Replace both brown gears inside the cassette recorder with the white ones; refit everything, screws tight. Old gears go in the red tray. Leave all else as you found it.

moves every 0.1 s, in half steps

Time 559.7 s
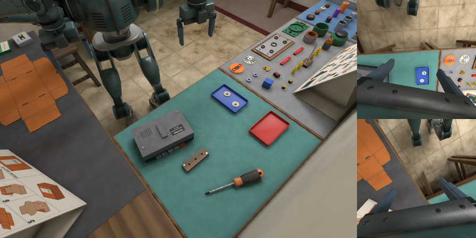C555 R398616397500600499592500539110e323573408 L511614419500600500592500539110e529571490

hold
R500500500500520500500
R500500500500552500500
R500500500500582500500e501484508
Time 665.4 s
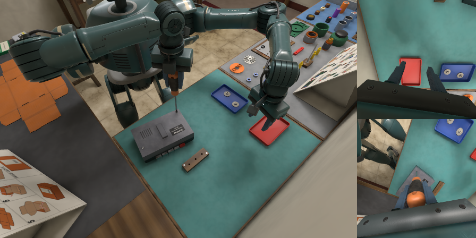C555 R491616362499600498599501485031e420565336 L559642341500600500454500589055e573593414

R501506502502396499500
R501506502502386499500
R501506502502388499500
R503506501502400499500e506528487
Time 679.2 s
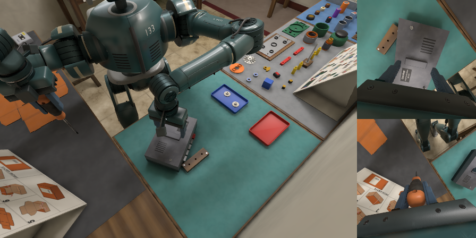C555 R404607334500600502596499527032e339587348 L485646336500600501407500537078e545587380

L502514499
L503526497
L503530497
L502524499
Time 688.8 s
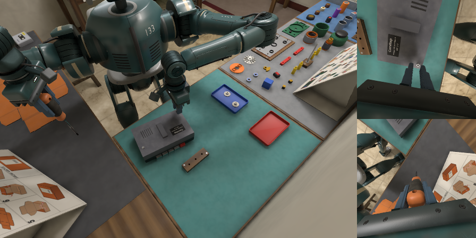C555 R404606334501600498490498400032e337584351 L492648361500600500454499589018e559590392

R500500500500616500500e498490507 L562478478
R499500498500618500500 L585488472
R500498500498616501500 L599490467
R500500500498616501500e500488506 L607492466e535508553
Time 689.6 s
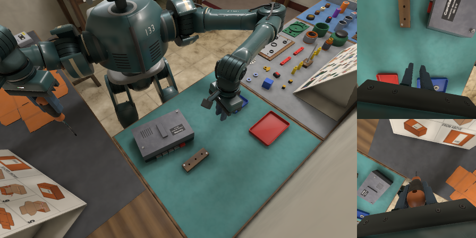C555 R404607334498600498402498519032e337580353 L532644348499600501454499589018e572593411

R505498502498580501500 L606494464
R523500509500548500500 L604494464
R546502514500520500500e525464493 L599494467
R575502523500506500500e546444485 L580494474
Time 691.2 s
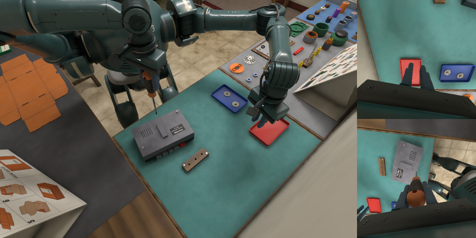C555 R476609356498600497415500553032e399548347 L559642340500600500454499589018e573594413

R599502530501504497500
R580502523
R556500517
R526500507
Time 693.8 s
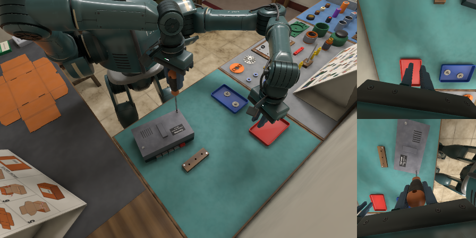C555 R491615362500600498417501556032e417548351 L559642340500600500454500589018e573594413

R498506501500404500500
R497506499501390502500
R499506496501382502500
R499506496501382502500
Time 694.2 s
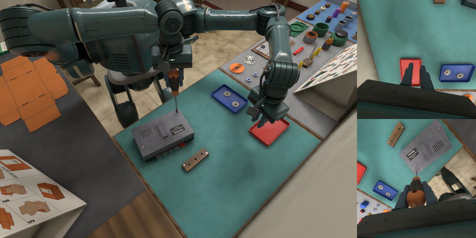C555 R491615362500600497401500487032e418555344 L559642340500600500454500589018e573594413

R499506496503380501500
R499506496502382499500
R499506496500382500500e503536473
R499506498500382500500
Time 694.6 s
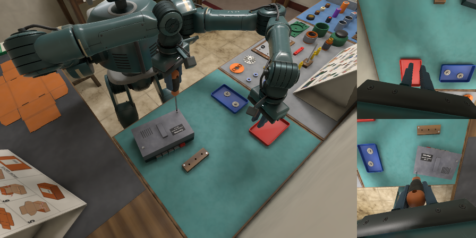C555 R490615362501600499444499417032e419563337 L559642340500600500454500589018e573594413

R501506497500382500500
R500506496500380500500
R500506496500380500500
R501506497500382500500e509532486
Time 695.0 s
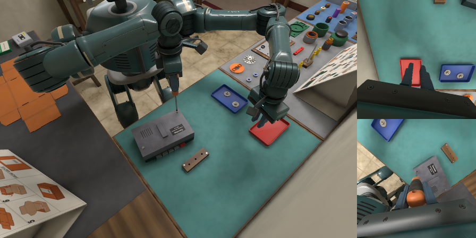C555 R490615362501600499524499403032e421571333 L559642340500600500454500589018e573594413

R503506497500382500500
R503506497500382500500
R503506497502380499500e512528491
R504506499502380499500e506508498
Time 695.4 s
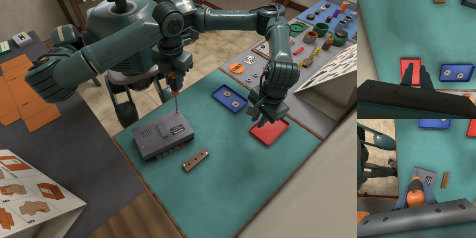C555 R491615362500600500588500453032e423576331 L559642340500600500454500589018e573595413

R504506500500382500500e504502500
R503506501500380500500e503498501
R503504501502380499500e503502501
R503504501502384499500e501498502
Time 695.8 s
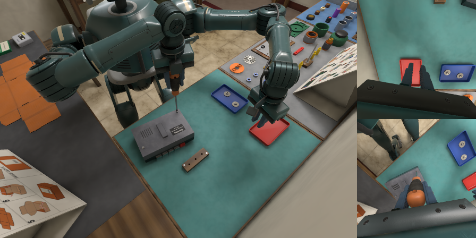C555 R491615362499600500594501535032e424576332 L559642340500600500454500589018e573594413

R503504501502394499500
R503504501502410499500e502502499
R501504502502444499500
hold
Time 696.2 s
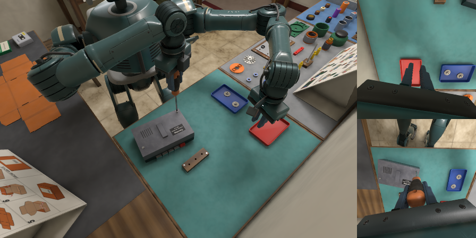C555 R491615362498600499557502582032e424575332 L559642340500600500454500589018e573594413

hold
hold
R499496498500498500500
R499488498500504500500
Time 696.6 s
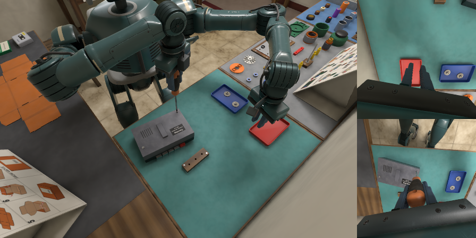C555 R491615362498600499556502583032e424575332 L559642340500600500454499589018e573594413

R499486496500534500500
R499492498500568500500
R499498498500594500500e486472509
R499500498500610500500
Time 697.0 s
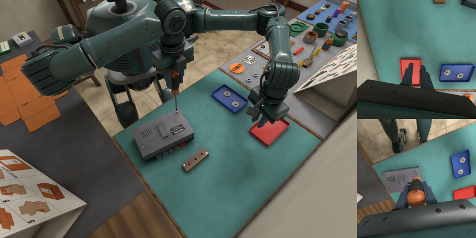C555 R491614362498600500589501545032e423572333 L559642340500600500454499589018e573594413

R498500501499616498500
R498500501499618498500
R498498501500618500500e485464516
R497498499500616500500
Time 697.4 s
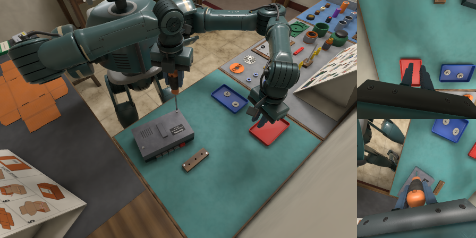C555 R491614361500600501593501463032e420565336 L559642340500600500454499589018e573594413

R498500501500618500500
R498500501500616500500e488462526
R498500501498616501500
R499500503498616501500
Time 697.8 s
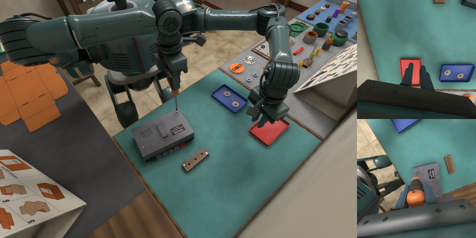C555 R490614361501600500535499406032e417557341 L559642340500600500454499589018e573594413

R499500503500616500500
R501500502500616500500e493460539
R501498502500616500500
R501498502497618499500
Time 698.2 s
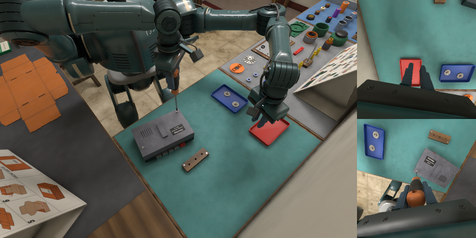C555 R490614362501600499454500411032e416550348 L559642340500600500454499589018e573594413

R501500502497616499500
R501500502498618501500
R503500501500616500500e508468555
R502498499500618500500
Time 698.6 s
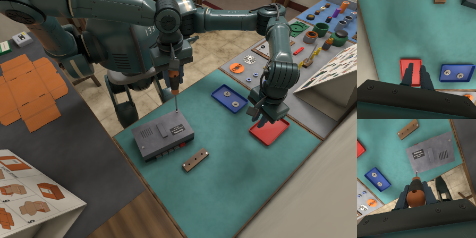C555 R491614362501600497403500475032e416543358 L559642340500600501454499589018e573594413

R502498499500618500500
R502498499500614500500e508486531
R502500499498604501500e505496509
R499500498498588501500e503500501
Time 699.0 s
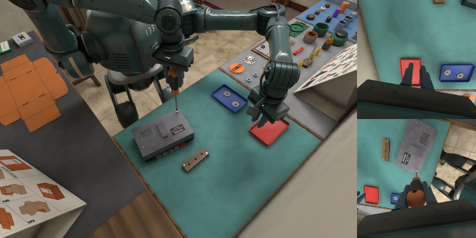C555 R491613361500600497414501550032e418539365 L559642340500600500454499589018e573594413

R500500500500554500500
L500500500
hold
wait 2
R499502503
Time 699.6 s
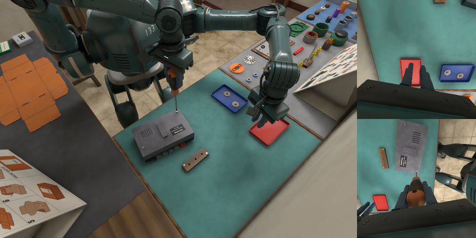C555 R491613361500600497423502563032e418539366 L559642340500600500454499589018e573594413

R499510503
R501516502500494500500
R500512500500466500500
R499504498500432500500
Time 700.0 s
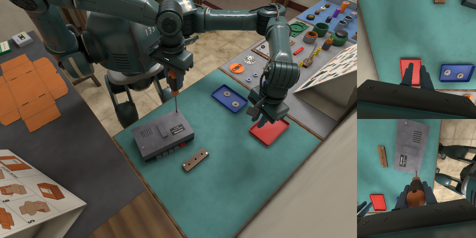C555 R491615362499600497417501556032e418540365 L559642340500600500454500589018e573594413

R497504499500404500500
R497504499500390500500
R497504499500384500500
R499504496500380500500
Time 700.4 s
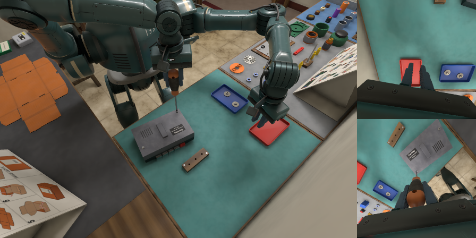C555 R491615362501600497401500486032e416545354 L559642340500600500454500589018e573594413

R499504496500382500500
R499504496500380500500e498536456
R499504496500382500500
R499504496500382500500
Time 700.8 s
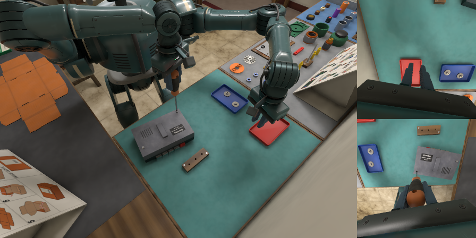C555 R490615362502600498444499417032e416553345 L559642340500600500454500589018e573594413

R500504496500380500500
R501504497500380500500
R501504497500382500500e509536473
R501504497500382500500
